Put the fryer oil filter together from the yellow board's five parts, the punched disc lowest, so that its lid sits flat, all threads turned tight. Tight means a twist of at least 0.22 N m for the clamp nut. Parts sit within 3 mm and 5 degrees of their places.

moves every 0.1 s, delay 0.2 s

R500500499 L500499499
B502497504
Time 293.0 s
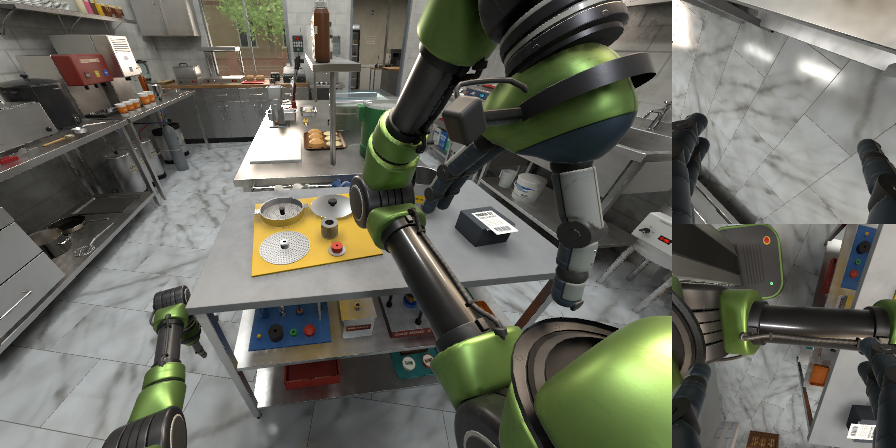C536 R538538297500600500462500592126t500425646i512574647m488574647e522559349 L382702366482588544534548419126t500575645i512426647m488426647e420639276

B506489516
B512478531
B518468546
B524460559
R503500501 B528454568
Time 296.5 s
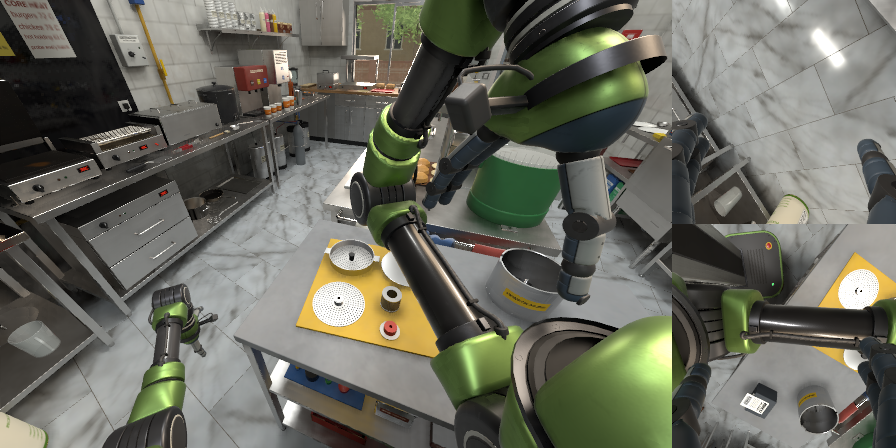C536 R538536297500600500462500592126t500425646i512574647m488574647e522557349 L382700366482588544534548419126t500575645i512426647m488426647e420639276

R501472499e500475500 L500471499e499471502
R501472499e500474500 L500471499e499471502
R501471498e500474500 L500471499e499471502
R500472498e499475500 L501472499e499471502
R500472498e499475500 L501472499e499471502
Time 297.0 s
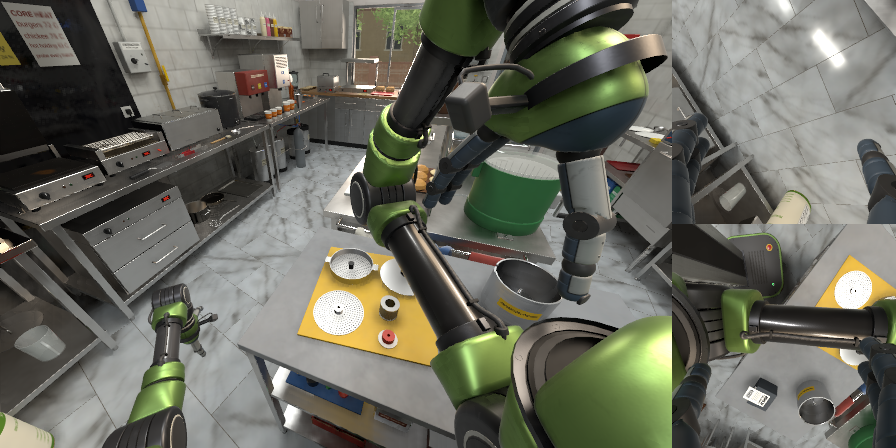C536 R539536297500600500462500592126t500425646i512574647m488574647e522557349 L382700366482588544534548419126t500575645i512426647m488426647e420639276

R500473499e499476500 L501472499e499471502
R500473499e499476500 L500472499e499471502
R501473499e499476500 L500473499e499471502
R501473498e499476500 L500473499e499471502
R501473498e499476500 L500473499e499471502
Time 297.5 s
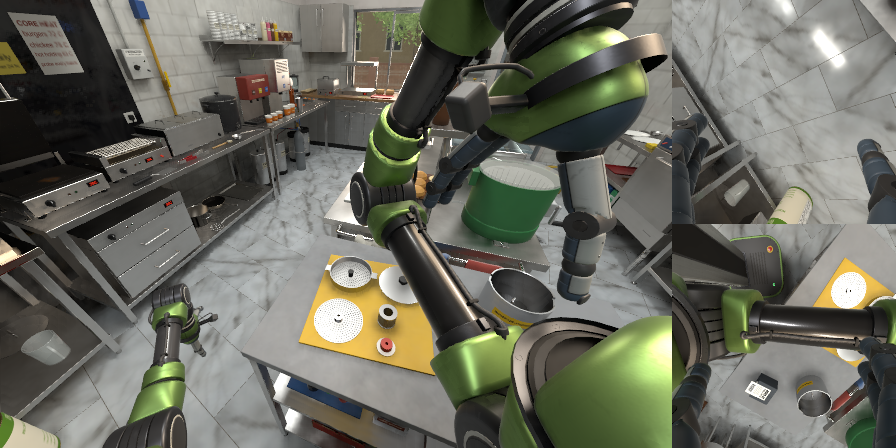C536 R538536297500600500462500592126t500425646i512574647m488574647e522557349 L382700366482588544534548419126t500575645i512426647m488426647e420639275

R500473498e499476500 L500472499e499471502
R500473499e499476500 L500472499e499471502
R500473499e499476500 L500473499e499471502
R500474499e499477500 L500473499e499471502
R500473498e499476500 L501473499e499471502
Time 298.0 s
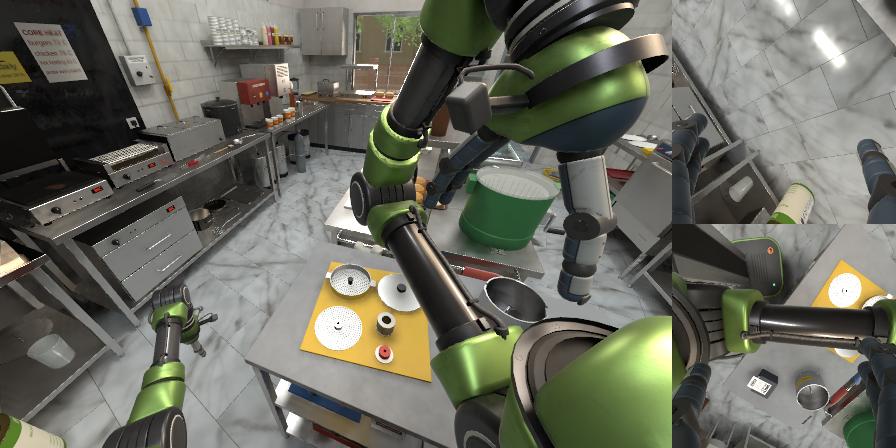C536 R538536297500600500462500592126t500425646i512574647m488574647e522557349 L382700366482588544534548419126t500575645i512426647m488426647e420639275

R501474498e499476500 L501473499e499471502
R501473498e499475500 L501472499e499471502
R501472498e500475500 L500472498e499471502
R500472499e499475500 L500472498e499470502
R500471499e499474500 L500471498e499469502
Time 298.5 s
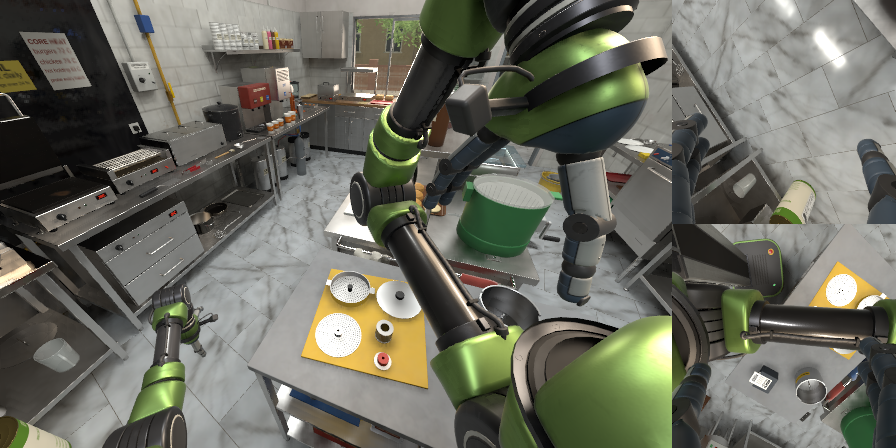C536 R539536297500600500462500592126t500425646i512574647m488574647e522557349 L382700366482588544534548419126t500575645i512426647m488426647e420639275

R500470499e499473500 L500470499e499468502
R500471498e499474500 L500470499e499468502
R501470498e499473500 L501469499e499469502
R501472498e499474500 L501470499e499469502
R501471498e499474500 L501471499e499469502
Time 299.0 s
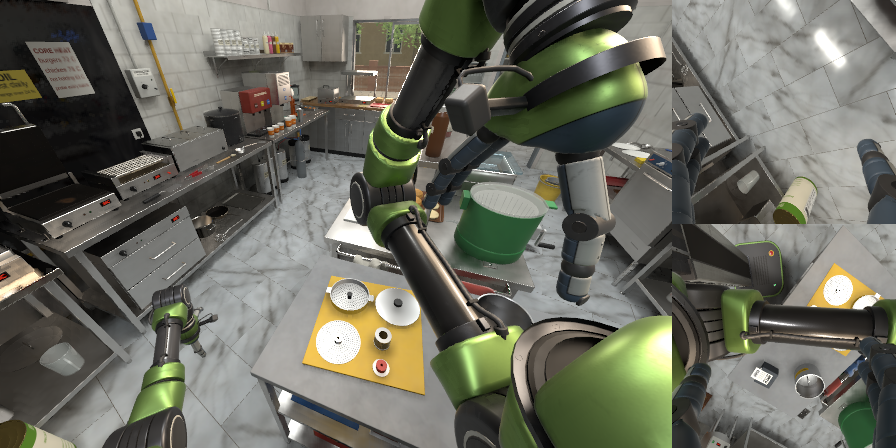C536 R538536297500600500462500592126t500425646i512574647m488574647e522557349 L382700366482588544534548419126t500575645i512426647m488426647e420639275

R500473498e499476500 L500473499e499469502
R500475498e499478500 L500475499e499469503
R500479499e499482501 L500478499e499471503
R500483499e499486501 L500482499e499476502
R501488499 L500487499e499483502
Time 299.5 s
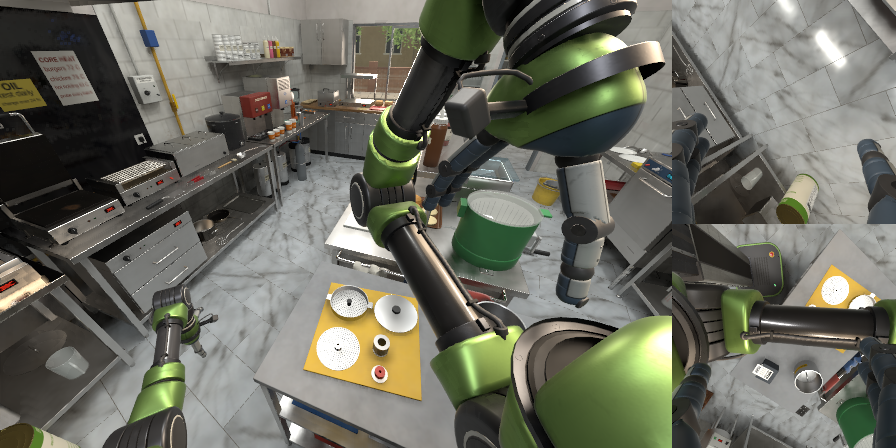C536 R538537297500600500462500592126t500425646i512574647m488574647e522558349 L382701366482588544534548419126t500575645i512426647m488426647e420639275

R501492498 Le499490502
hold
hold
hold
hold
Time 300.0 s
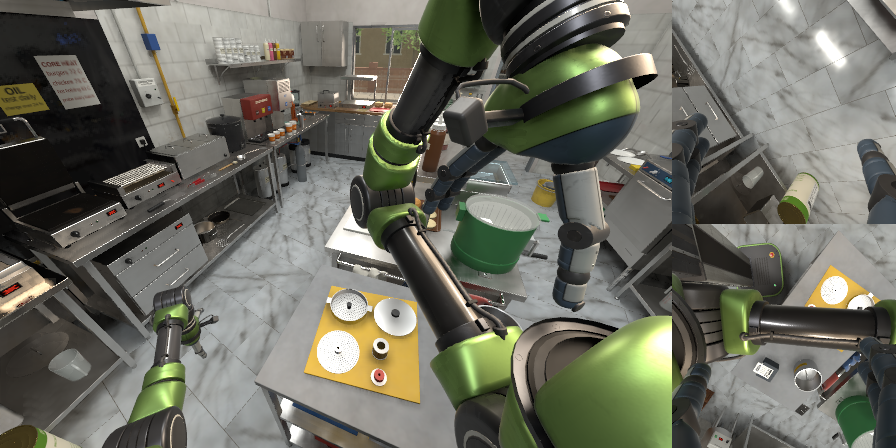C536 R539538297500600500462500592126t500425646i512574647m488574647e522558349 L382702366482588544534548419126t500575645i512426647m488426647e420639275

R501501501495501500500t500505500i500495500m500495500 L501498498
R502503504489503499500t500512500i500488500m500488500
R505506510479505499500t500511500i500489500m500489500
R508508516470508500500t500511499i500490499m500490499
R511510521461510502500t500511499i500490499m500490499
R514512523456512504500t500511500i500489500m500489500
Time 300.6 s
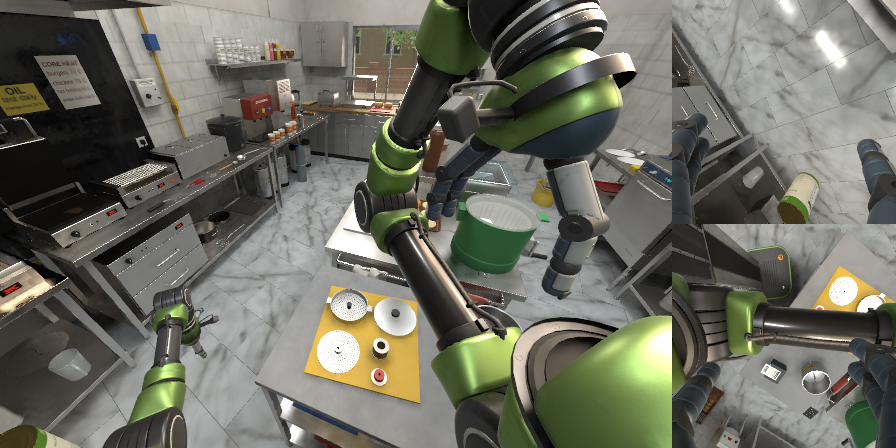C536 R539539298501599486465513593108t500437646i512562647m488562647e529569352 L383702366482588544534548419126t500575645i512426647m488426647e420639276

R516512524453514507500t500512500i500488500m500488500
R518512524453515510500t500513500i500487500m500487500
R519511525454517513500t500504500i500497500m500497500
R520511526455518515500t500513499i500490500m500490500
R522511527457519517500t500503500i500497500m500497500
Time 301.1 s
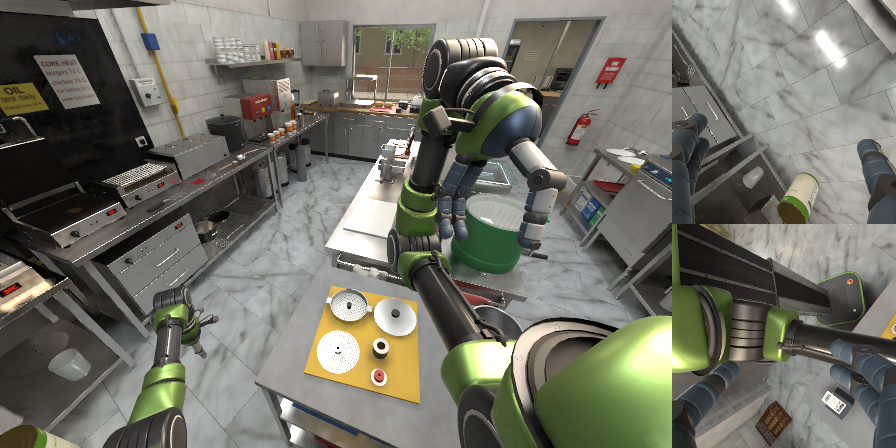C536 R544543306486572432476564573073t500455645i512545646m488545646e550602347 L382702365482588544534548419126t500575645i512426647m488426647e420639275

R524511529458520519500t500513498i500489499m500489499
R526511531459522521500t500497500i500501500m500501500
R527511532460523522500i500502500m500502500
R530512533461524522500t500494501
R532514534463525523500
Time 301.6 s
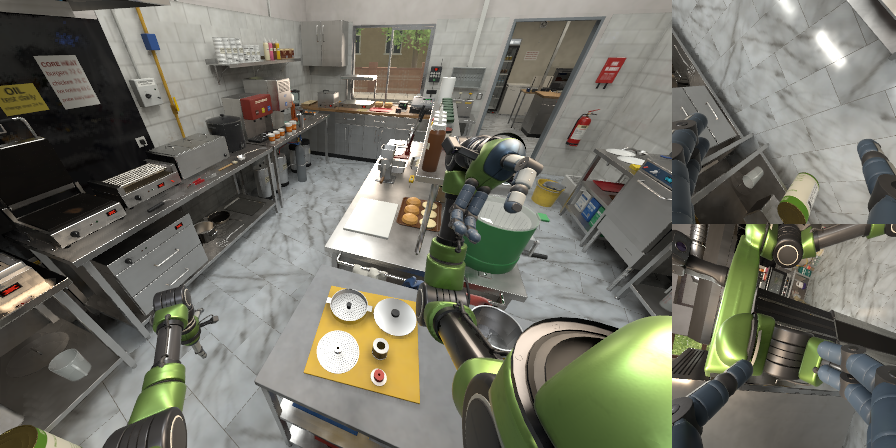C536 R553546318452516413470590533059t500462645i512538646m488538646e565630328 L382702366482588544534548419126t500575645i512426647m488426647e420639275

R535516536464526523500
R537518538464527523500
R540521539464528523500 L499499499
R543523540465529523500
R546527541465530522500
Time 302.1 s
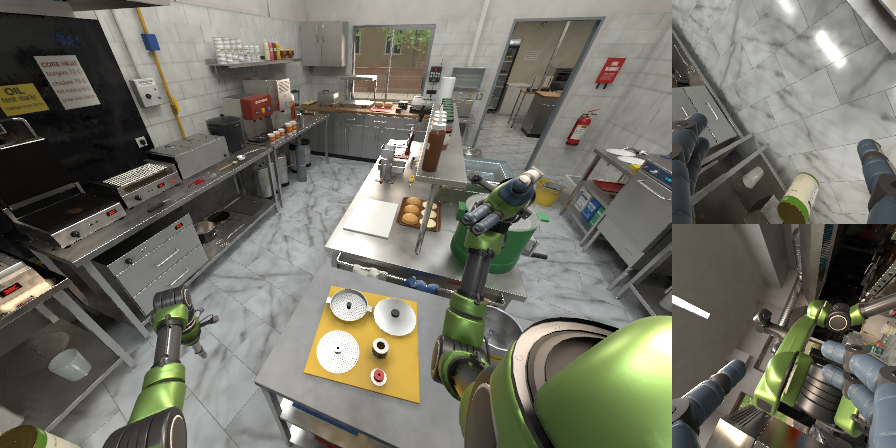C536 R566551334430457442447585501066t500458645i512541646m488541646e569648305 L382702366482588544534548419126t500575645i512426647m488426647e420639275

R548530541465530521500
R550535542465531520500
R551538541465531519500
R553543541464531518500
R553546540463531517500
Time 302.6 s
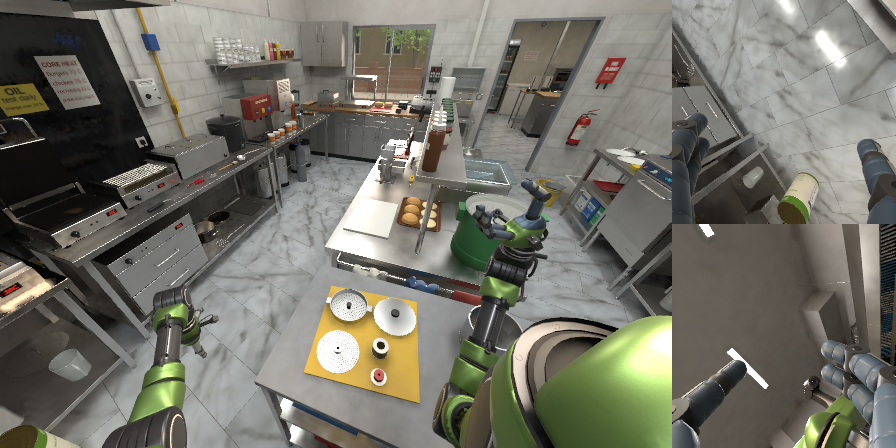C536 R585562353437422502422563492066t500458645i512541646m488541646e564658285 L382701366482588544534548419126t500575645i512426647m488426647e419639276

R553550538462530515500
R552553536462529513500
R551556533461528512500
R548558530461527510500
R545558526461524509500
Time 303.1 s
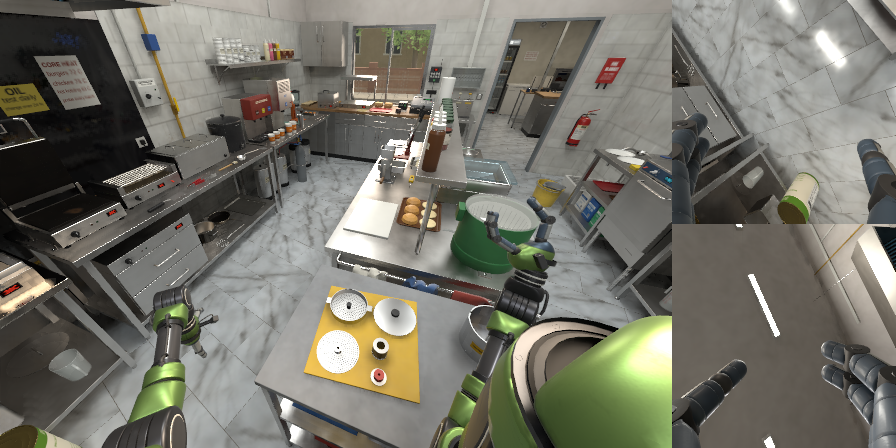C536 R608581371468429562409542501066t500458645i512541646m488541646e558662274 L382702366482588544534548419126t500575645i512426647m488426647e419639276

R541558522462522507500
R539557517462519506500
R538559512461518505500
R537563507458517505500
R536567503455516504500
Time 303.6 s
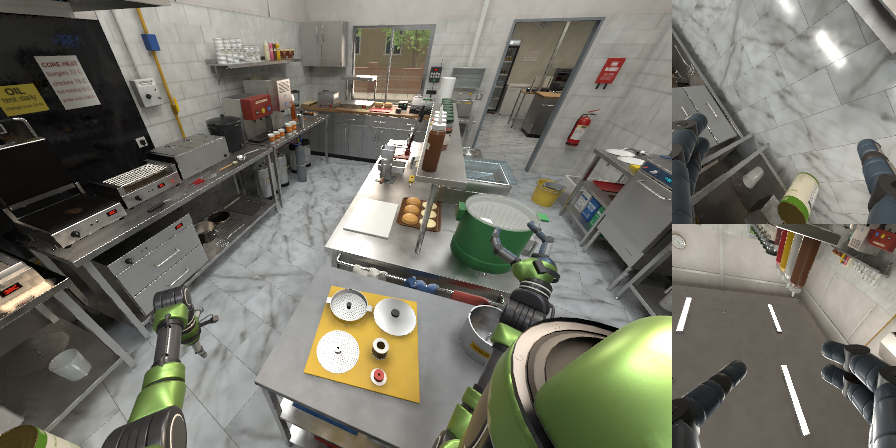C536 R626606382500470595407535511066t500458645i512541646m488541646e557662271 L382702366482588544534548419126t500575645i512426647m488426647e420639276

R534570497453515504500
R532571492451513505500
R528571485450511506500
R525569479449509507500
R520567471449507508500
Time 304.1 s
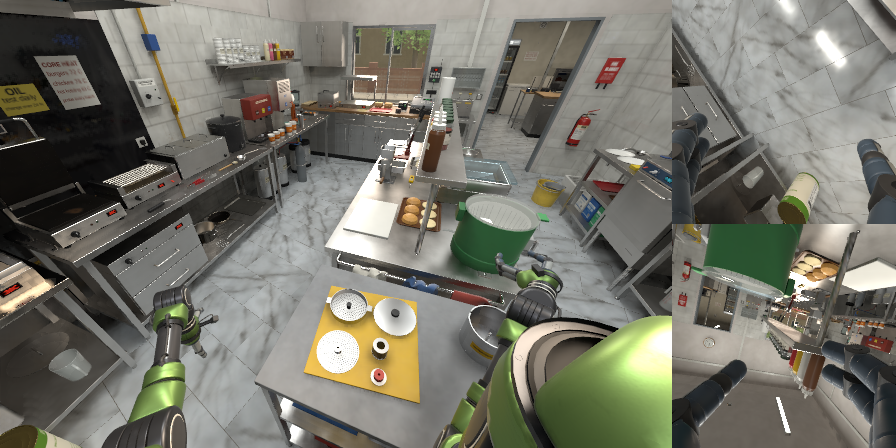C536 R641636383520531593407535508066t500458645i512541646m488541646e561661275 L382701366482588544534548419126t500575645i512426647m488426647e419639276

R516563465449505510500
R512558459450503512500
R508553455450502514500
R504545454454501515500
R500536456458500515500
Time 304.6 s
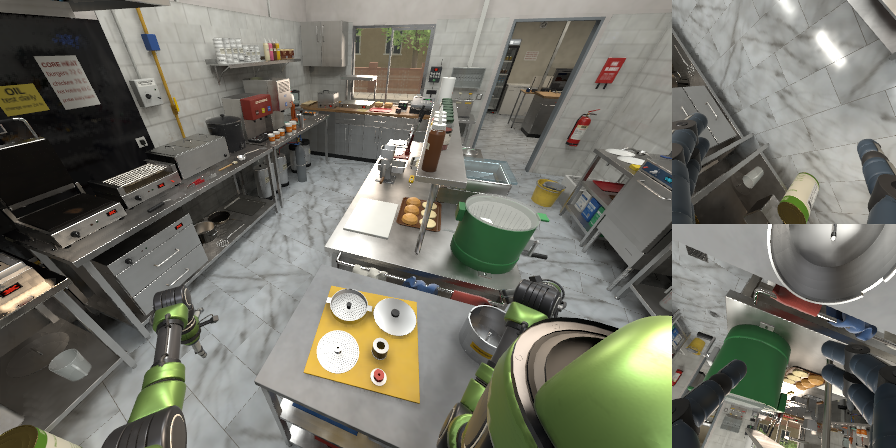C536 R648663370518585549403524494066t500458645i512541646m488541646e570657284 L382701366482588544534548419126t500575645i512426647m488426647e419639276

R498525463468500512500
R498516472477500509500
R498508483487500505500
hold
hold
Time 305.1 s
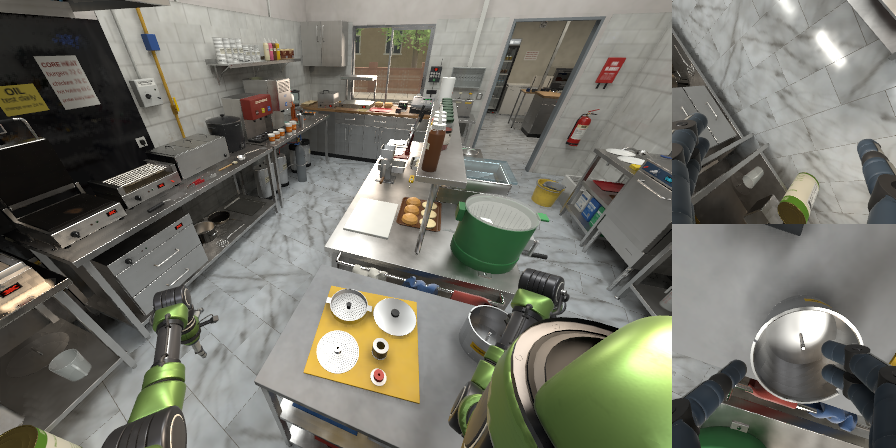C536 R648677354502600504401502488066t500458645i512541646m488541646e575653290 L382701366482588544534548419126t500575645i512426647m488426647e419639276

hold
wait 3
R499498498
hold
hold
hold
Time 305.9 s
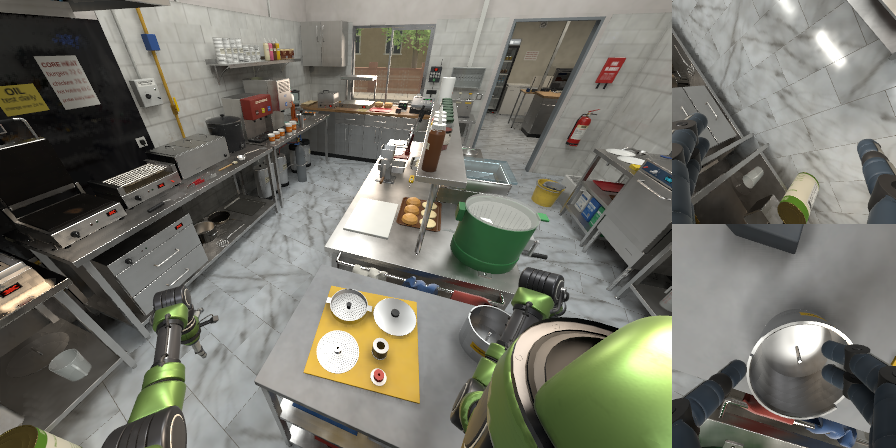C536 R648677353500600500401500488066t500458645i512541646m488541646e576653291 L382701366482588544534548419126t500575645i512426647m488426647e419639276

R499499498
Re500497500 L500496498e499495502
Re499493499 L500491498e499490502
Re498488498 L500486498e499484502
Re497484497 L500482499e499480502
R500500498500500500500e496482497 L499480499e499478502
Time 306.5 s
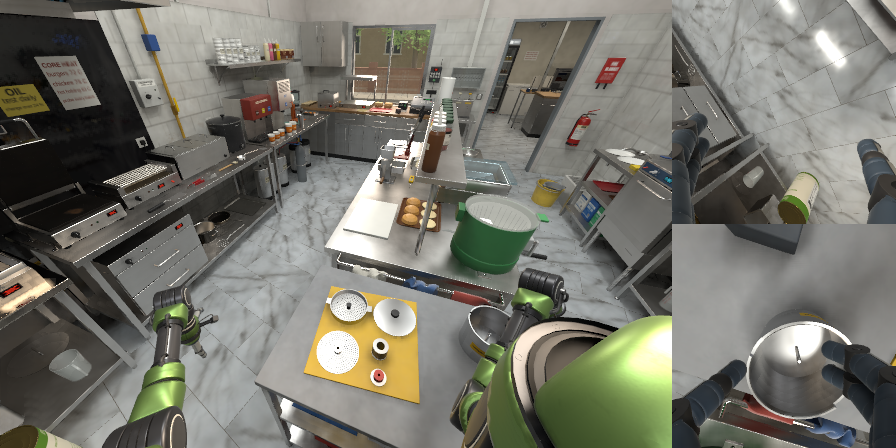C536 R648679352500600500401500488066t500458645i512541646m488541646e575653290 L382701366482588544534548419126t500575645i512426647m488426647e419639275

R499499498e497483497 L499480499e499479502
Re498486498 L499484498e499482502
L500490498
hold
hold
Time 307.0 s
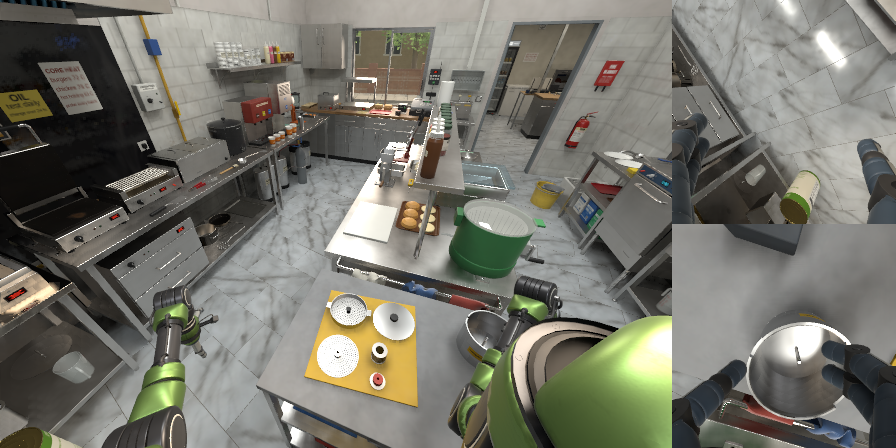C536 R648686352500600500401500488066t500458645i512541646m488541646e574654289 L382702366482588544534548419126t500575645i512426647m488426647e419639276

hold
R491500502500499500500t500503500i500497500m500497500
R480502505500497500500t500511500i500489500m500489500
R462506510500495500500t500512500i500488500m500488500
R448508514500493500500t500512500i500488500m500488500
R437510518500492500500t500504500i500497500m500497500
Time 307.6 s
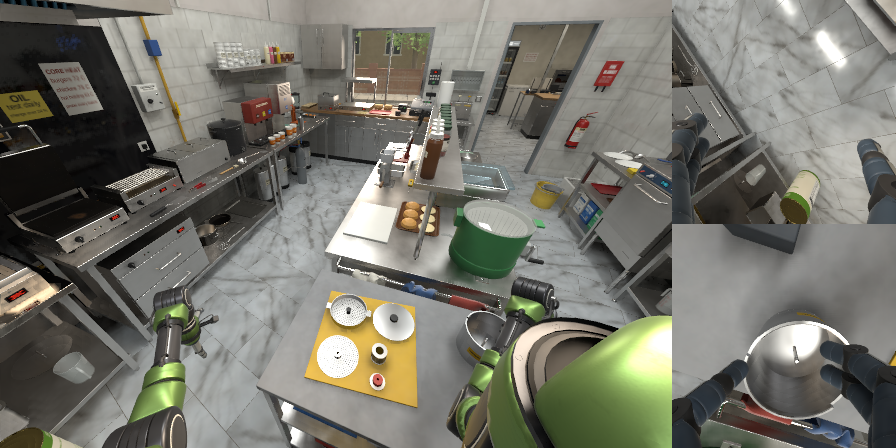C536 R644687354500600500401500486054t500464646i512535646m488535646e571655288 L382702366481588544534548419126t500575645i512426647m488426647e419639276

R432511519500492500500t500512497i500491498m500491498
R430512519500492500500t500503500i500498500m500498500 L499499499
R429513517501491501500t500511497i500491498m500491498
R429513514501491501500t500497501i500501501m500501501
R428514511500490501500i500501501m500501501
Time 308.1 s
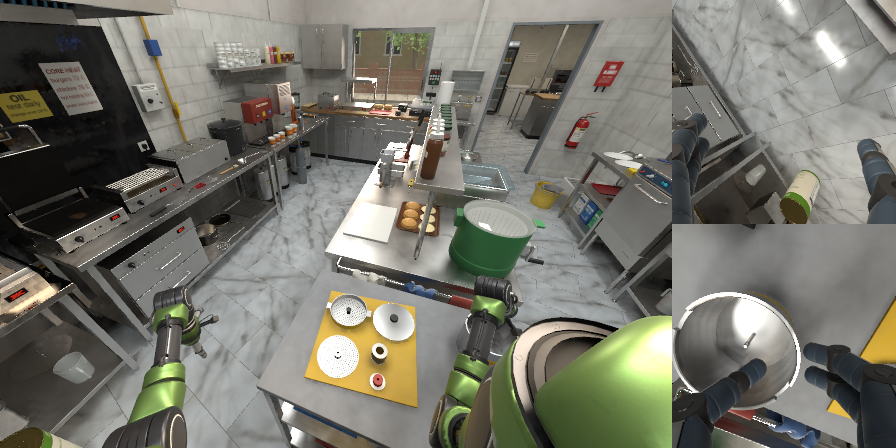C536 R620691361501600500403501476031t500477645i512525646m488525646e560659284 L382702366482588544534548419126t500575645i512426647m488426647e420639276

R428514507500490501500
R428515504500489500500
R427516500500489501500
R427516497500489501500
R428516496500489501500
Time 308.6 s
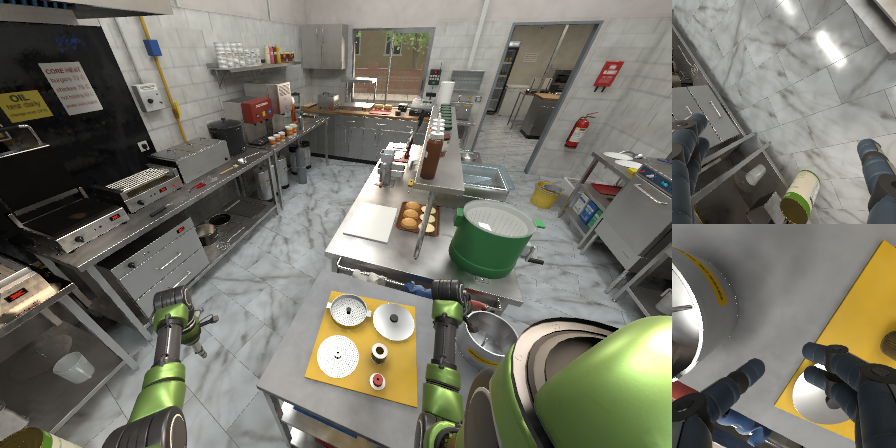C536 R591697366501600500407501463033t500474645i512524647m488524647e551662277 L382702366482588544534548419126t500575645i512426647m488426647e420639276

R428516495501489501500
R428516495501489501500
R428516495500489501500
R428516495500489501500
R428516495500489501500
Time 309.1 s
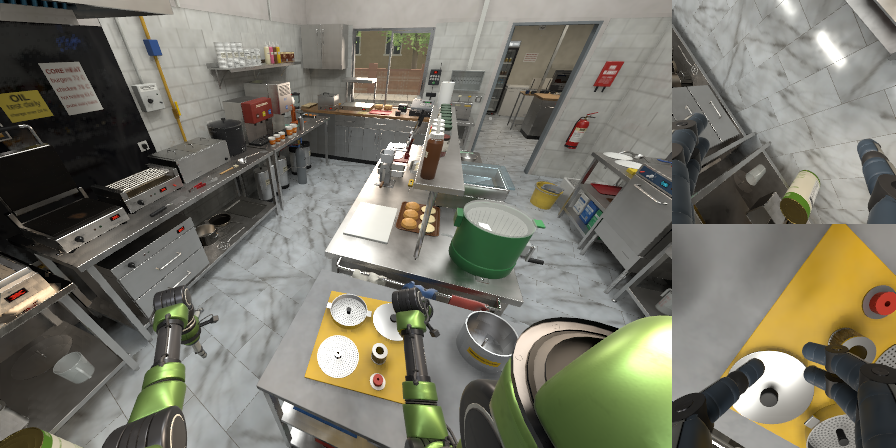C536 R562704365501600500414501449033t500474645i512524647m488524647e546663270 L382702366482588544534548419126t500575645i512426647m488426647e420639276

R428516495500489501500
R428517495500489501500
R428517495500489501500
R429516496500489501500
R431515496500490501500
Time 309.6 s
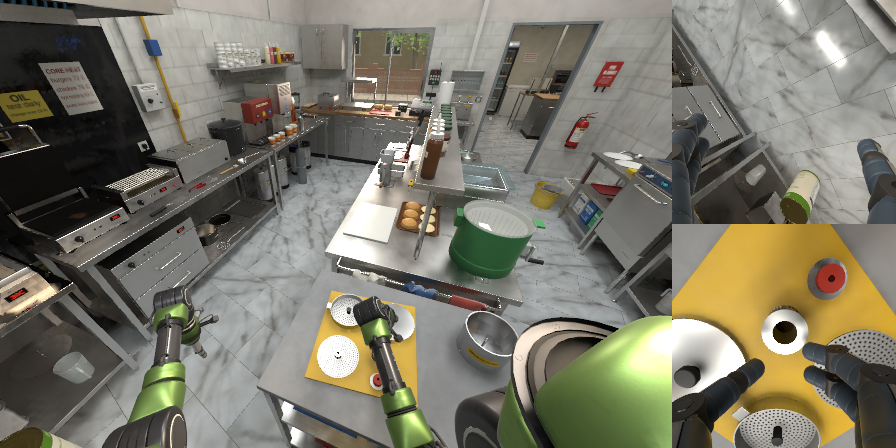C536 R533711363500600500423500436033t500474645i512524647m488524647e543663269 L382702366482588544534548419126t500575645i512426647m488426647e420639276

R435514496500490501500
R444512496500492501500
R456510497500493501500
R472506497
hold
